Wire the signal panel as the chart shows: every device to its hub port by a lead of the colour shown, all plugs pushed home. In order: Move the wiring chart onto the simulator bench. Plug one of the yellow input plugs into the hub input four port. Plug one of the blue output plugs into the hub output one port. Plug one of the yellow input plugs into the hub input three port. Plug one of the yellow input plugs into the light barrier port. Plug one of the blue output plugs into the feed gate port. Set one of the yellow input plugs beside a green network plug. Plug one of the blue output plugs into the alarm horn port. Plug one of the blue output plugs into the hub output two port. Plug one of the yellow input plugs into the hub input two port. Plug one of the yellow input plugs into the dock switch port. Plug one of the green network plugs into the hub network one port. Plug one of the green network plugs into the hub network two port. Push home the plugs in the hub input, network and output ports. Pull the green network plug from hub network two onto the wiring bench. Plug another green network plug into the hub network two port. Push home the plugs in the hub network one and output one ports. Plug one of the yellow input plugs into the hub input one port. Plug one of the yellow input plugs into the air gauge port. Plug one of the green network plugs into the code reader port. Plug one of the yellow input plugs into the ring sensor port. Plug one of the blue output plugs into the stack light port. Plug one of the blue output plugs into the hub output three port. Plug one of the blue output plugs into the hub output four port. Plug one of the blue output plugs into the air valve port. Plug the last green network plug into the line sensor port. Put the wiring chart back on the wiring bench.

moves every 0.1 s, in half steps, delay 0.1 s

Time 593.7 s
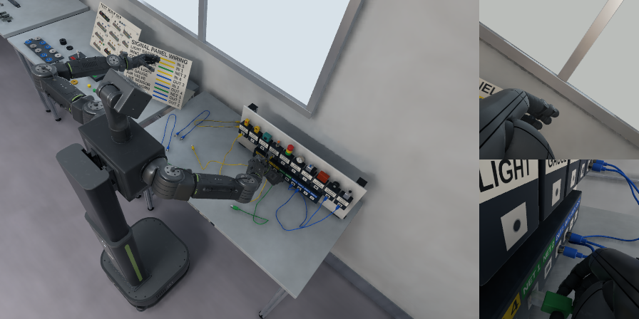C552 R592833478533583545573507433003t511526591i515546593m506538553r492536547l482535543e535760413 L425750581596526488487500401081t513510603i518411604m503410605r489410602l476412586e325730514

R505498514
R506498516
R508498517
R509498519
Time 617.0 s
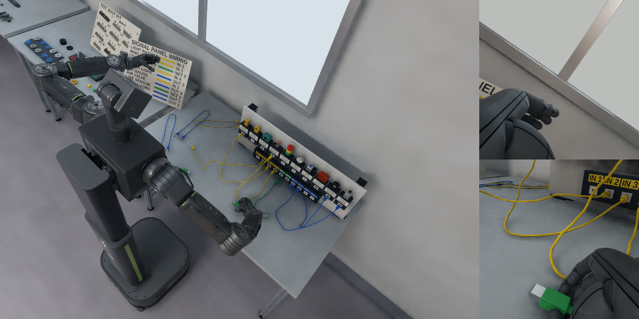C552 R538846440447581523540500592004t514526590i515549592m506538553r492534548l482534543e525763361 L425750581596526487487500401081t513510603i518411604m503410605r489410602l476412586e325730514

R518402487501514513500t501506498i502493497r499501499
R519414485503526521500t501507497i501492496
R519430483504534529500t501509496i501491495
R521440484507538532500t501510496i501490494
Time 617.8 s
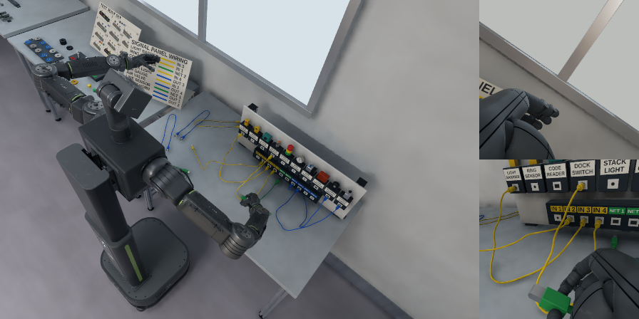C552 R544823437440568541561507579004t514526590i515549592m506538553r491536547l482535543e525746352 L425750581596526488487500401081t513510603i518411604m503410605r489410602l476412586e325730514

R516454485511530525500
R517452482514532525500t501507497i502493496
R519446480516536526500t501508497i502491496
R521442478518538526500t501510496i502490495e443524449
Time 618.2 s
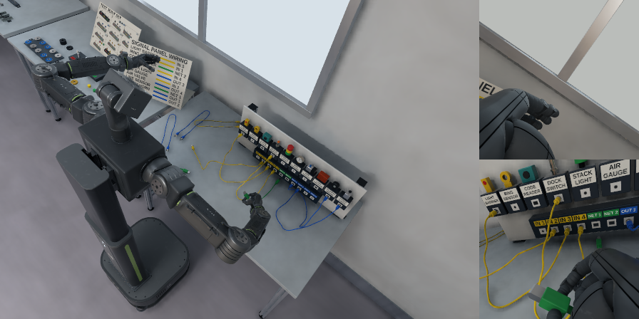C552 R546816436439557555572512568004t514526590i515549592m506538553r491536547l482535543e522745347 L425750581596526487487500401081t513510603i518411604m503410605r489410602l476412586e325730514

R521438478521540527500t501511495i501489494e438528448
R520438477523540525500t502512495i501488493e430538450
R517436480524540524500t502513494i502488492e429538454
R515434481527538521500
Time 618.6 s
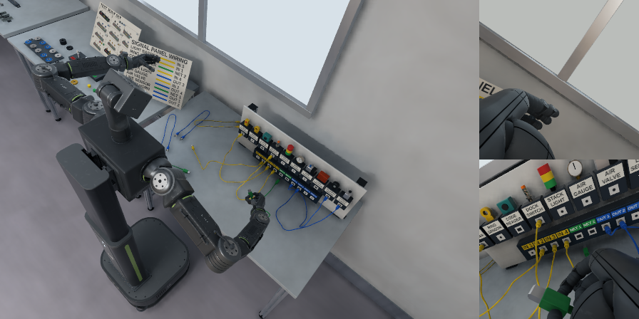C552 R549807434445543571583517554004t514526590i515549592m506538553r491536547l482535543e513749340 L425750581596526487487500401081t513510603i518411604m503410605r489410602l476412586e325730514

R512428484527534518500
R512418486527524516500e443528473
R509408489523514511500e452524479
R506398492524506508500e460524485
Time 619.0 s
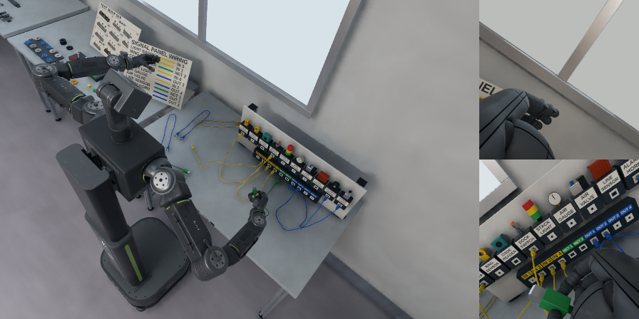C552 R552796432456527585589520540004t514526590i515548592m506538553r491536547l482535543e504753334 L425750581596526487487500401081t513510603i518411604m503410605r489410602l476412586e325730514

R503396495521502505500e465522488
R500394497521500505500e471528494
R500392497521500505500e473530497
R499390499520500504500e479528500
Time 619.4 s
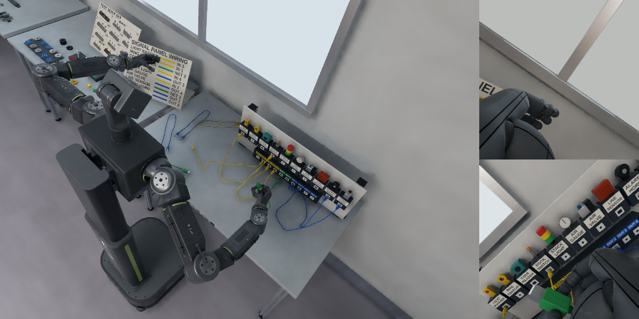C552 R553780431457516589590519540004t514526590i515548592m506538553r491536547l482535543e498756332 L425750581596526487487500401081t513510603i518411604m503410605r489410602l476412586e325730514

R499386499517500504500e486522502
R499378499513500502500e494518505
R499368499e504514507
R497364497e514506509
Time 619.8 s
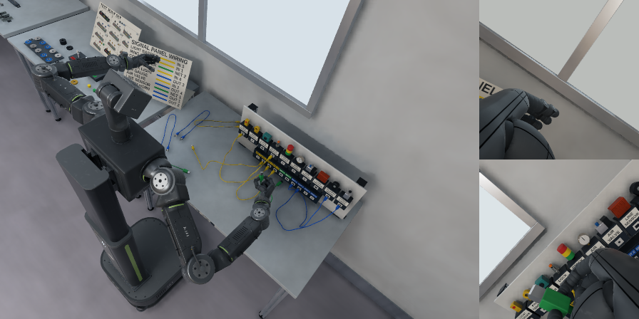C552 R553763431457507590589517542004t514526590i515548592m506538553r491536547l482535543e495760332 L425750581596526488487500401081t513510603i518411604m503410605r489410602l476412586e325730514

R497360497e525492510
R497360497e533486513
R499358499
R499358499
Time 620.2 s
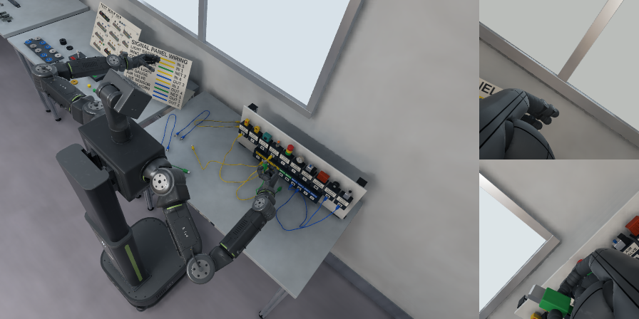C552 R553742431457506590589517542004t514526590i515548592m506538553r491536547l482535543e498759334 L425750581596526487487500401081t513510603i518411604m503410605r489410602l476412586e325730514

R499358499
R499368499
R499380499
R496392498
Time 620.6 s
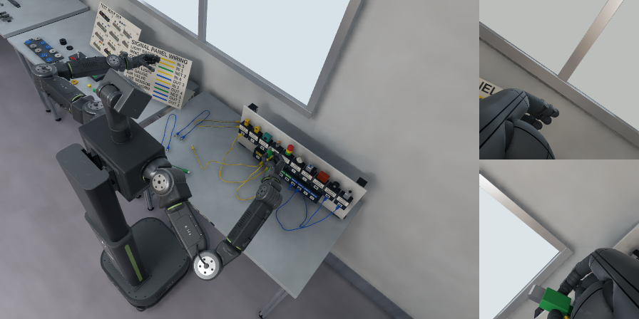C552 R553721431457506590589517542004t514526590i515548592m506538553r491536547l482535543e505753336 L425750581596526488487500401081t513510603i518411604m503410605r489410602l476412586e325730514

R496402498
R497406497
R499408499
R499410499
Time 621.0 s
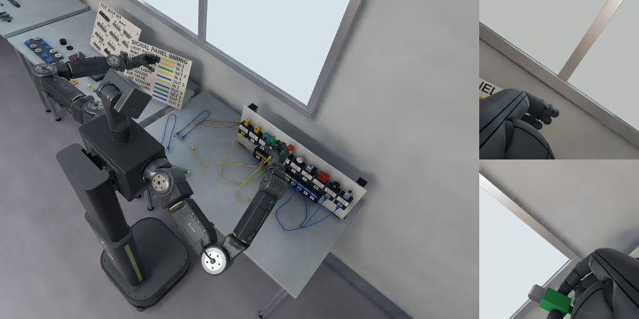C552 R553705431457506590589517542004t514526590i515548592m506538553r491536547l482535543e512747338 L425750581596526488487500401081t513510603i518411604m503410605r489410602l476412586e325730514

R499408499
R496410498
R496408498
R496408498
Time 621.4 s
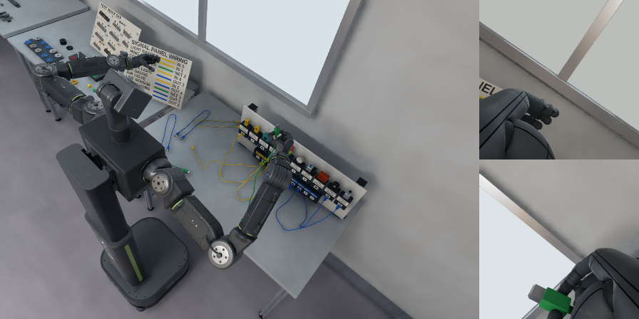C552 R553692431457506590589517542004t514526590i515548592m506538553r491536547l482535543e517740342 L425750581596526488487500401081t513510603i518411604m503410605r489410602l476412586e325730514

R497408497
R497408497
R497410497
R496420498
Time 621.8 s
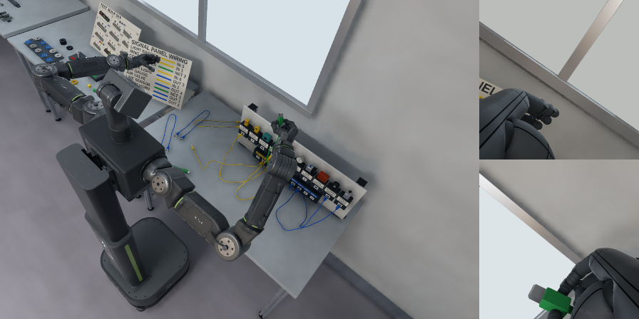C552 R553678431456506590589517542004t514526590i515548592m506538553r491536547l482535543e522732346 L425750581596526488487500401081t513510603i518411604m503410605r489410602l476412586e325730514

R496434498
R496454498
Rt503510496i502491495
Rt503506497i501494497l500501500
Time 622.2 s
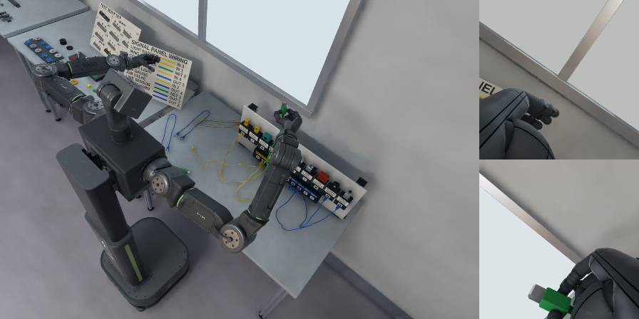C552 R553667431456506590589517542004t514526590i515548592m506538553r491536547l482535543e525725350 L425750581596526488487500401081t513510603i518411604m503410605r489410602l476412586e325730514

hold
hold
Rt501506498
hold
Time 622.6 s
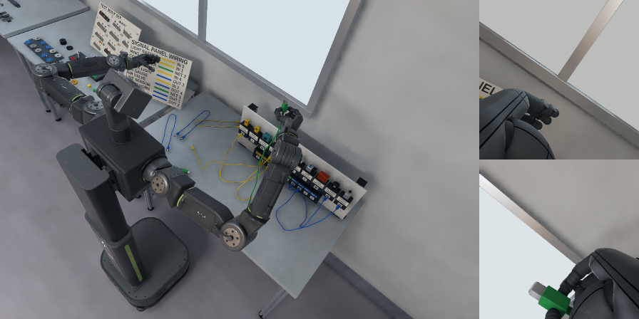C552 R553666431457505590589516542005t516526590i515549592m506538553r491536547l482536543e525724350 L425750581596526488487500401081t513510603i518411604m503410605r489410602l476412586e325730514

hold
hold
hold
hold
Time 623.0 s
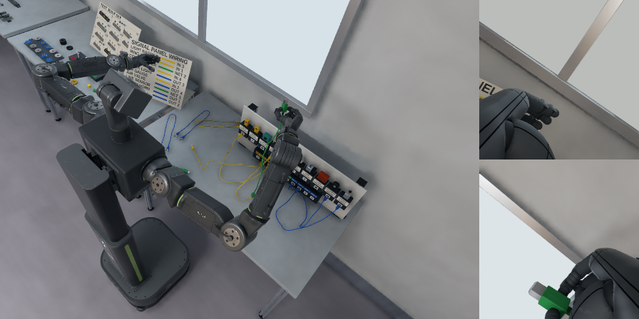C552 R553666431457505590589516542005t516526590i515548592m506538553r491536547l482536543e525724350 L425750581596526488487500401081t513510603i518411604m503410605r489410602l476412586e325730514

hold
hold
hold
hold
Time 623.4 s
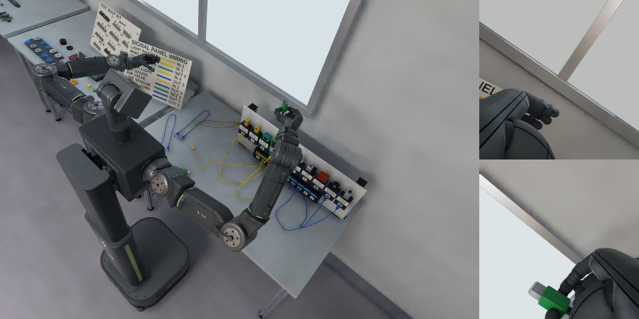C552 R553666431457505590589516542005t516526590i515548592m506538553r491536547l482536543e525724350 L425750581596526488487500401081t513510603i518411604m503410605r489410602l476412586e325730514

Rt499507497
hold
hold
hold
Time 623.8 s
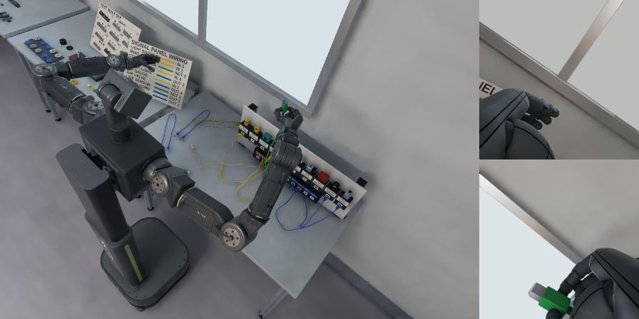C552 R553666431457505590589516542005t515526590i515549592m506538553r491536547l482536543e525724350 L425750581596526488487500401081t513510603i518411604m503410605r489410602l476412586e325730514

hold
hold
hold
hold
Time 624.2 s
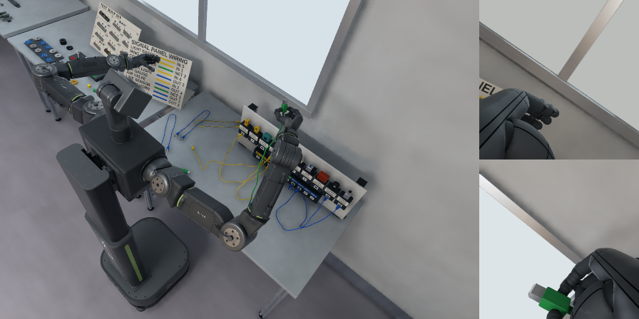C552 R553666431457505590589516542005t514526590i515549592m506538553r491536547l482536543e525724350 L425750581596526488487500401081t513510603i518411604m503410605r489410602l476412586e325730514

hold
hold
hold
hold
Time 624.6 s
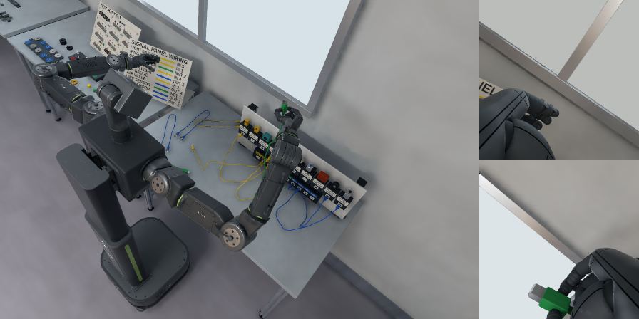C552 R553666431457505590589516542005t514526590i515549592m506538553r491536547l482536543e525724350 L425750581596526488487500401081t513510603i518411604m503410605r489410602l476412586e325730514

hold
hold
hold
hold
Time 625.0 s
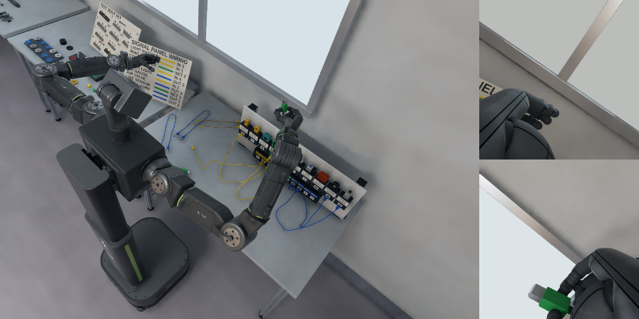C552 R553666431457505590589516542005t514526590i515549592m506538553r491536547l482536543e525724350 L425750581596526488487500401081t513510603i518411604m503410605r489410602l476412586e325730514

hold
hold
hold
hold
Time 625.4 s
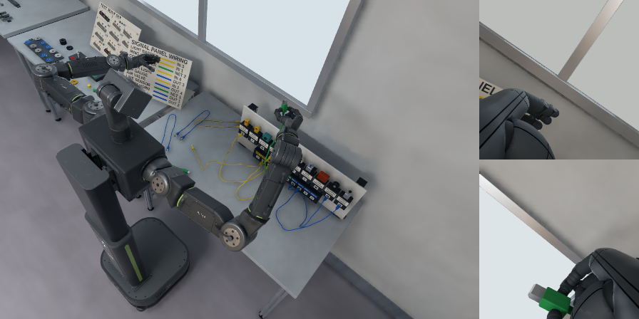C552 R553666431457505590589516542005t514526590i515549592m506538553r491536547l482536543e525724350 L425750581596526488487500401081t513510603i518411604m503410605r489410602l476412586e325730514

hold
hold
hold
hold
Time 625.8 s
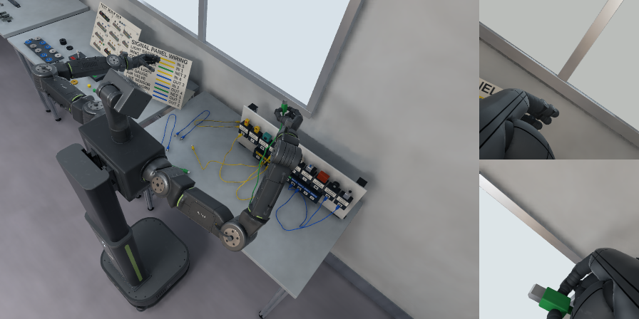C552 R553666431457505590589516542005t514526590i515549592m506538553r491536547l482536543e525724350 L425750581596526488487500401081t513510603i518411604m503410605r489410602l476412586e325730514

hold
hold
hold
hold
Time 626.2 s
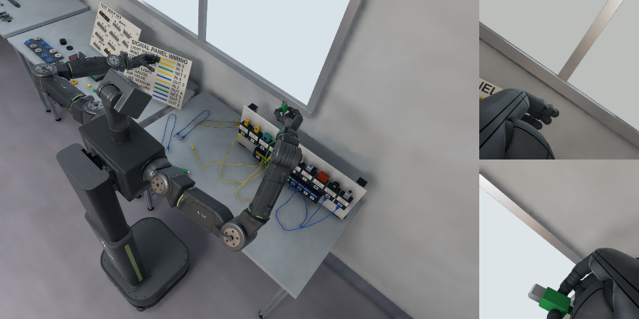C552 R553666431457505590589516542005t514526590i515549592m506538553r491536547l482536543e525724350 L425750581596526488487500401081t513510603i518411604m503410605r489410602l476412586e325730514

hold
hold
hold
hold
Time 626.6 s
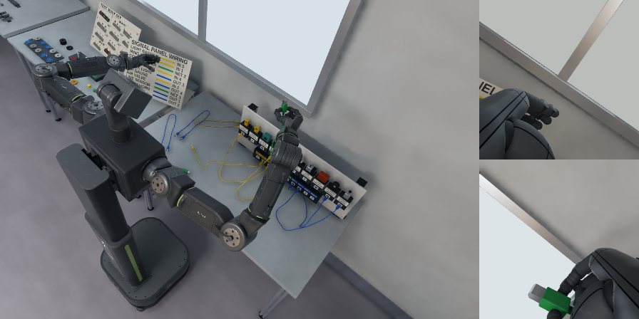C552 R553666431457505590589516542005t514526590i515549592m506538553r491536547l482536543e525724350 L425750581596526488487500401081t513510603i518411604m503410605r489410602l476412586e325730514

hold
hold
hold
hold
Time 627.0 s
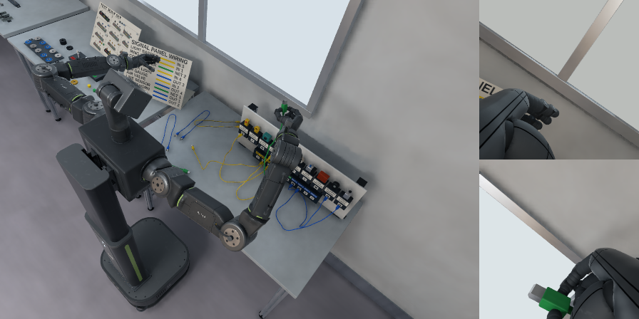C552 R553666431457505590589516542005t514526590i515549592m506538553r491536547l482536543e525724350 L425750581596526488487500401081t513510603i518411604m503410605r489410602l476412586e325730514

hold
hold
hold
hold
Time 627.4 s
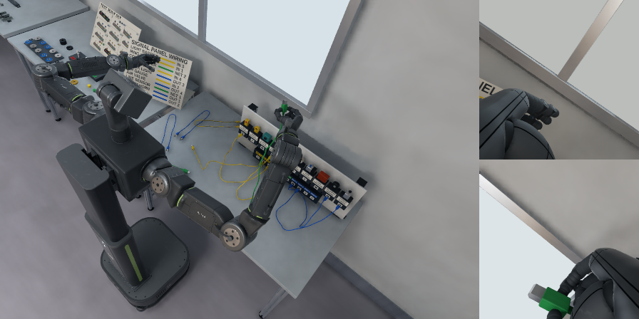C552 R553666431457505590589516542005t514526590i515549592m506538553r491536547l482536543e525724350 L425750581596526488487500401081t513510603i518411604m503410605r489410602l476412586e325730514

hold
hold
hold
hold
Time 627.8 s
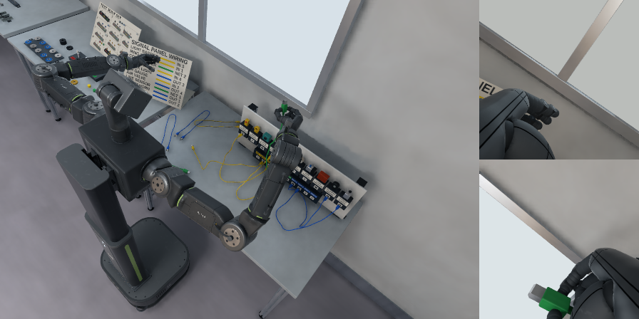C552 R553666431457505590589516542005t514526590i515549592m506538553r491536547l482536543e525724350 L425750581596526488487500401081t513510603i518411604m503410605r489410602l476412586e325730514

hold
hold
hold
hold
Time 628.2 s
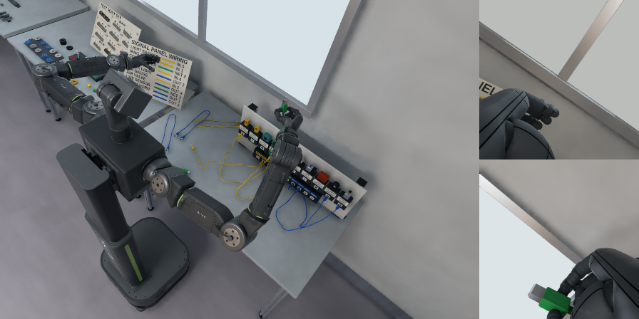C552 R553666431457505590589516542005t514526590i515549592m506538553r491536547l482536543e525724350 L425750581596526488487500401081t513510603i518411604m503410605r489410602l476412586e325730514

hold
hold
hold
hold
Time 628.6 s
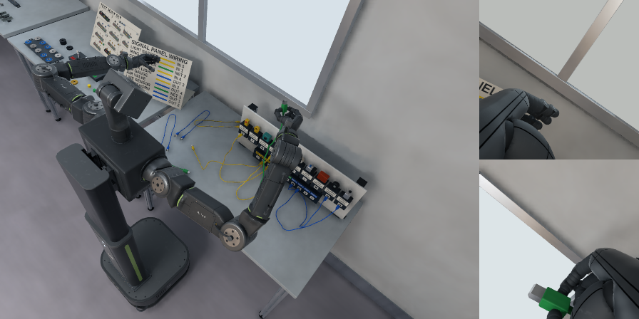C552 R553666431457505590589516542005t514526590i515549592m506538553r491536547l482536543e525724350 L425750581596526488487500401081t513510603i518411604m503410605r489410602l476412586e325730514

hold
hold
hold
hold
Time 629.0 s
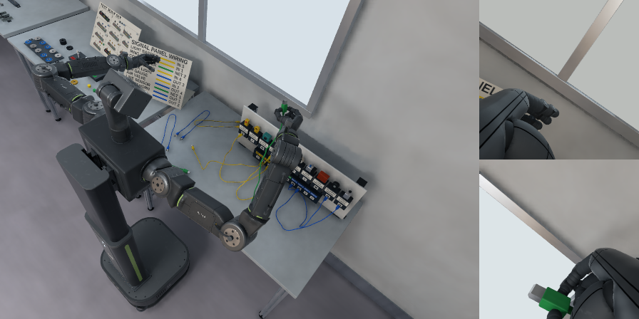C552 R553666431457505590589516542005t514526590i515549592m506538553r491536547l482536543e525724350 L425750581596526488487500401081t513510603i518411604m503410605r489410602l476412586e325730514

hold
hold
hold
hold
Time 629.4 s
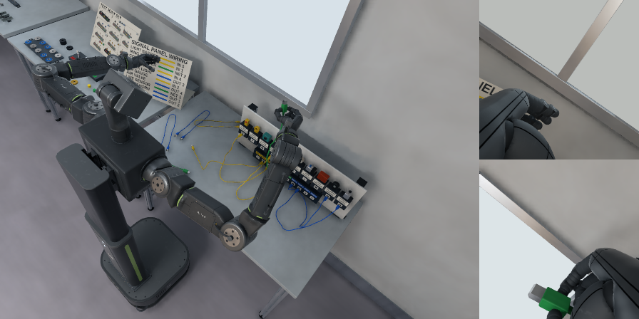C552 R553666431457505590589516542005t514526590i515549592m506538553r491536547l482536543e525724350 L425750581596526488487500401081t513510603i518411604m503410605r489410602l476412586e325730514

hold
hold
hold
hold
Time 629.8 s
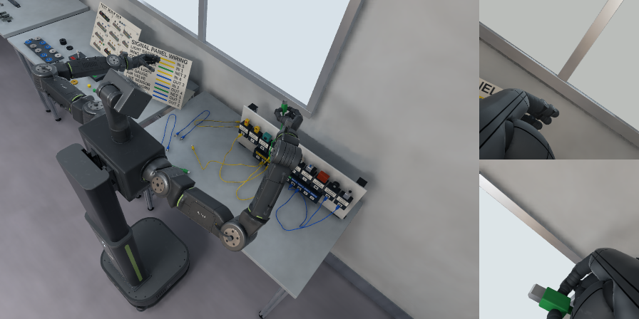C552 R553666431457505590589516542005t514526590i515549592m506538553r491536547l482536543e525724350 L425750581596526488487500401081t513510603i518411604m503410605r489410602l476412586e325730514

hold
hold
hold
hold
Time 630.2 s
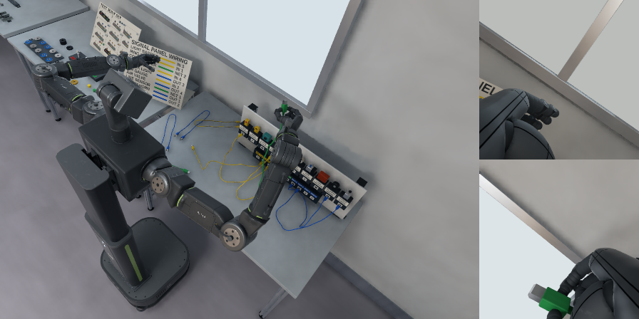C552 R553666431457505590589516542005t514526590i515549592m506538553r491536547l482536543e525724350 L425750581596526488487500401081t513510603i518411604m503410605r489410602l476412586e325730514

hold
hold
hold
hold
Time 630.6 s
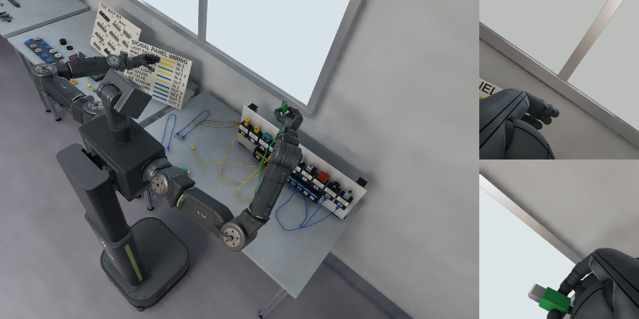C552 R553666431457505590589516542005t514526590i515549592m506538553r491536547l482536543e525724350 L425750581596526488487500401081t513510603i518411604m503410605r489410602l476412586e325730514

hold
hold
hold
hold
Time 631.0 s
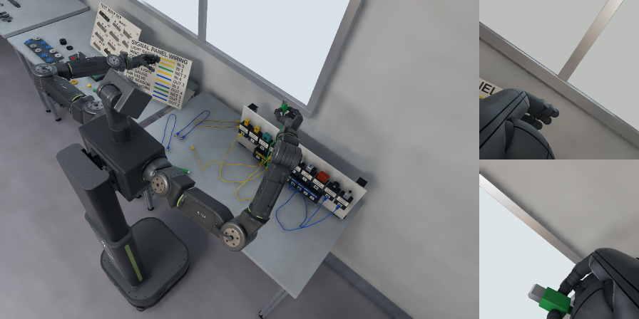C552 R553666431457505590589516542005t514526590i515549592m506538553r491536547l482536543e525724350 L425750581596526488487500401081t513510603i518411604m503410605r489410602l476412586e325730514

hold
hold
hold
Rt501506498
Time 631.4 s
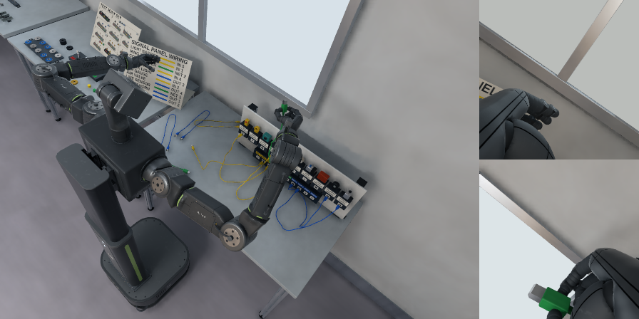C552 R553666431457505590589516542005t514526590i515549592m506538553r491536547l482536543e525724350 L425750581596526488487500401081t513510603i518411604m503410605r489410602l476412586e325730514

hold
R494502500500498500500
R483512508496490498500
R469524517493482498500
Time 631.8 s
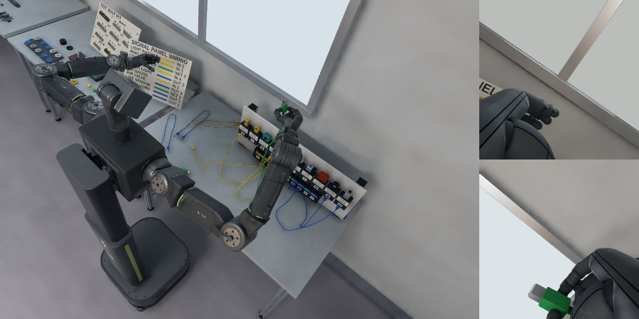C552 R553666431457505590589516542005t514526590i515549592m506538553r491536547l482536543e525724350 L425750581596526488487500401081t513510603i518411604m503410605r489410602l476412586e325730514

R460534525490476498500
R456538526489474497500
R455538527490472495500
R453538526490472495500t501508497i501493496
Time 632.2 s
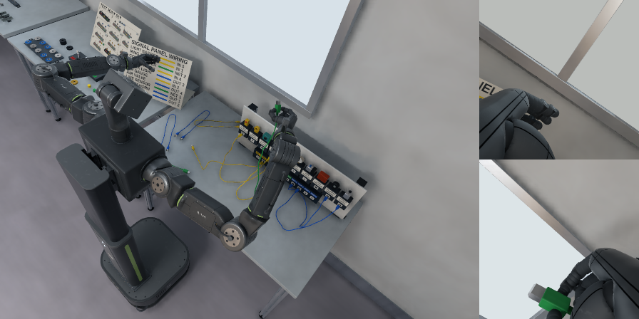C552 R548670435448509585585518550005t514526590i515549592m506538553r491536547l482536543e525725350 L425750581596526488487500401081t513510603i518411604m503410605r489410602l476412586e325730514

R452538527490472495500t502509496i502491495
R452538527490472495500t502510496
R453540529489472494500t502511495i502489494
R453540529489472494500t502513495i502488493
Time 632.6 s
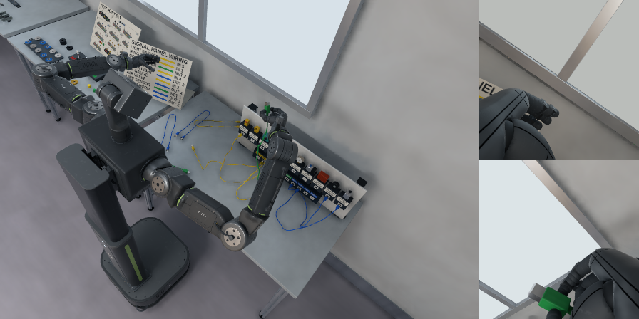C552 R541676439436515576577518561004t515526590i516549592m506538553r491536547l482536543e525725350 L425750581596526488487500401081t513510603i518411604m503410605r489410602l476412586e325730514

R455540527490470492500t501510496i502490494
R456542526492470494500t501507498i501493497r500501500
R459546523490470492500t501506498i501494497
R463554522490474492500
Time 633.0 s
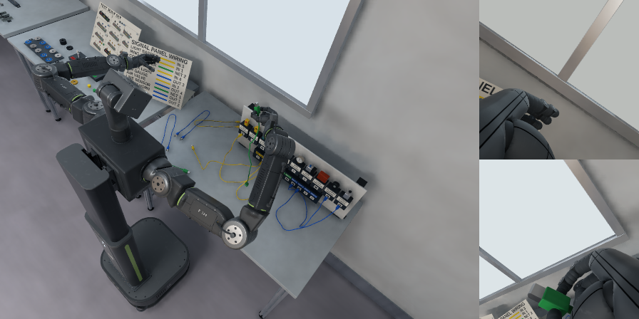C552 R534683443426521564568519571004t515526590i517549592m506538553r491536547l482536543e526724351 L425750581596526488487500401081t513510603i518411604m503410605r489410602l476412586e325730514

R468570518492482488500
R472586514494492487500
R483598505495500486500
R493602495497504484500t501507497i501492496
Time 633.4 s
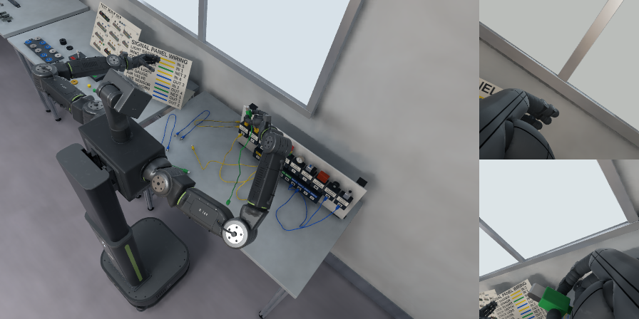C552 R528693446421527555561519577004t515526591i516549592m506538553r491537547l482536543e526726351 L425750581596526487487500401081t513510603i518411604m503410605r489410602l476412586e325730514

R508606485497506484500t501509496i501491495
R521608473497506481500t501510496i501490494e467552463
R539610457495508480500t502511495i502489493e460558461
R554608443495508480500t502512494i502488492e458560465
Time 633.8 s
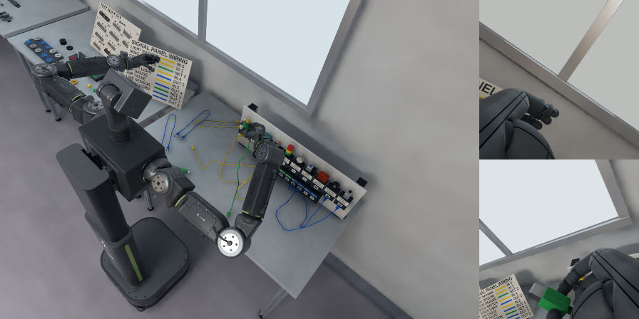C552 R529709445425534557564516575004t514526591i515549592m506538553r491537547l482536543e522735346 L425750581596526487487500401081t513510603i518411604m503410605r489410602l476412586e325730514

R564606434495508480500t502513494e456560467
R569604430495506480500
R572604427494506478500
R572604427494506478500
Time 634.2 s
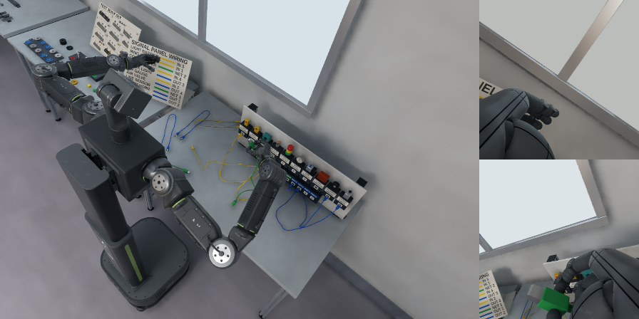C552 R538726437431542559568510572004t515526591i519548592m506538553r491537547l482536543e515744340 L425750581596526487487500401081t513510603i518411604m503410605r489410602l476412586e325730514

R572602427496506477500
R575602430496504477500
R580604442493504477500e486514494
R584606456487504477500
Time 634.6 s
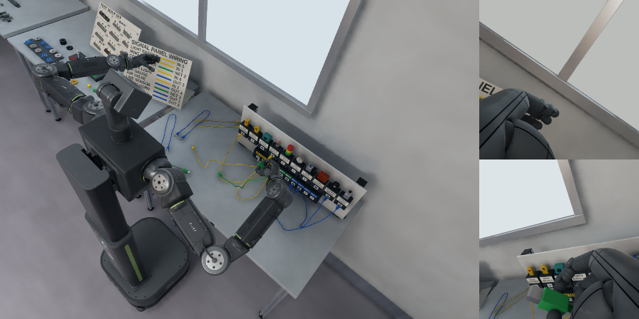C552 R550742426438551560571504570004t514526591i519548592m506538553r491537547l482536543e510751338 L425750581596526487487500401081t513510603i518411604m503410605r489410602l476412586e325730514

R589606476481502476500
R585594490480502478500
R562566501
R535536500491502490500t503513494
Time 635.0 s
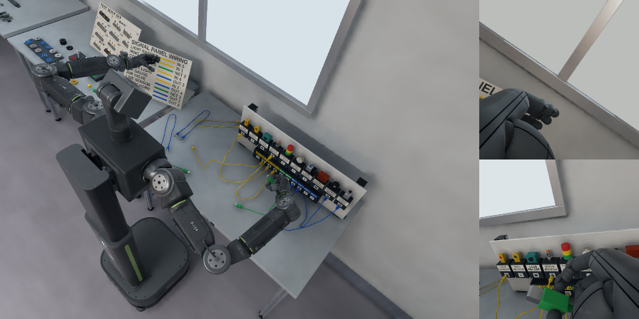C552 R563758421445562556572500569004t514526591i519548592m506538553r491537547l482536543e511750339 L425750581596526488487500401081t513510603i518411604m503410605r489410602l476412586e325730514

hold
Rt504513494
Rt503509496i498491495
Rt502506497i497494496
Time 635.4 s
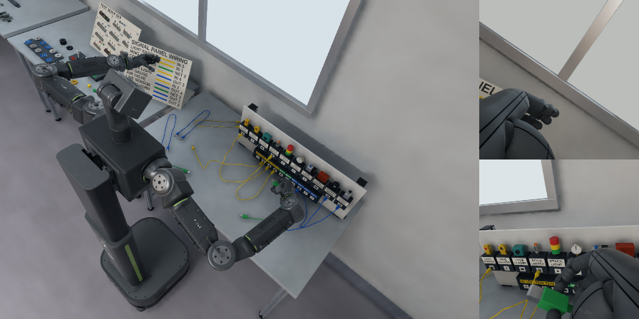C552 R568763421448566554572500569004t515526591i519548592m506538553r491537547l482536543e513748340 L425750581596526488487500401081t513510603i518411604m503410605r489410602l476412586e325730514

hold
Ri499494497
hold
hold
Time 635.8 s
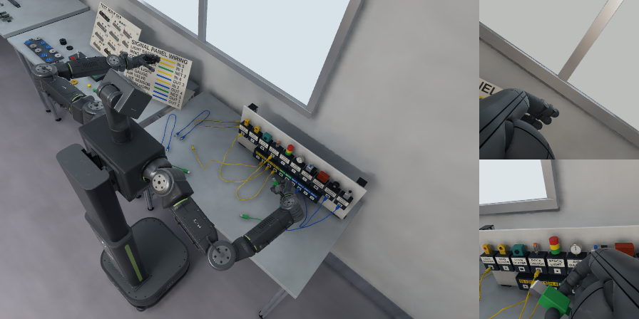C552 R568763421448566554573500569005t517526590i515549592m506538553r491537547l482536543e513748340 L425750581596526488487500401081t513510603i518411604m503410605r489410602l476412586e325730514

Re501522507
Re502540514
Re503554521
Re503560527
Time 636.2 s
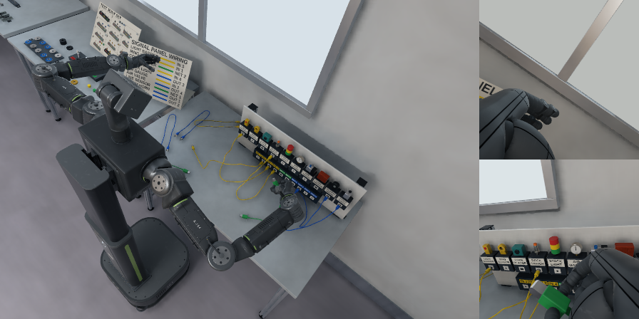C552 R568763421448566554573500569005t517526590i515549592m506538553r491537547l482536543e513750340 L425750581596526488487500401081t513510603i518411604m503410605r489410602l476412586e325730514

Re505564533
R500500500e505566539
R520520504495500494500e515544538
R549548510489500488500
